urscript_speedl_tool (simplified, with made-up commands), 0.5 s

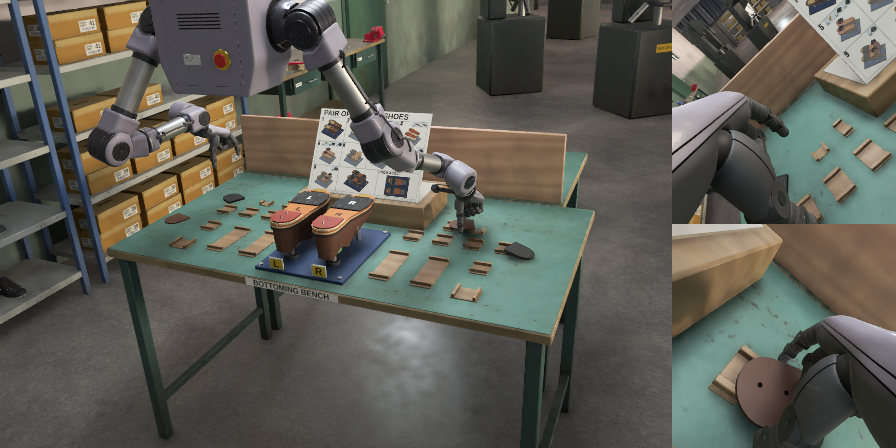R 347 826 1837, 1 100 1, 41 -2 91, 49, tips 15 3 124, 24 91 126, 5 43 74, -11 40 66, -27 37 59. L -411 617 2022, 7 99 14, -60 15 -78, 57, tips 15 3 124, 25 -95 125, 5 -43 74, -11 -40 66, -27 -38 60. Base. Camera 837, -3 40 92, 100 7 0

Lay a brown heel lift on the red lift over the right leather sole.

right: speedl(in_tool([-0.002, 0.001, -0.008, 0.00, 0.00, 0.00]), a=5)
right: rq_move(173)
right: set_thumb([0.000, 0.010, 0.000])
right: set_index([0.000, -0.007, 0.000])
right: set_middle([0.000, 0.000, -0.009])
right: set_ring([0.000, 0.000, -0.008])
right: set_little([0.000, 0.000, -0.007])
left: speedl(in_tool([0.000, 0.000, 0.000, 0.00, 0.00, 0.00]), a=5)
left: rq_move(103)
left: set_thumb([0.000, 0.000, 0.000])
left: set_index([0.000, 0.000, 0.000])
left: set_middle([0.000, 0.000, 0.000])
left: set_ring([0.000, 0.000, 0.000])
left: set_little([0.000, 0.000, 0.000])
set_base([0.000, 0.000, 0.000])
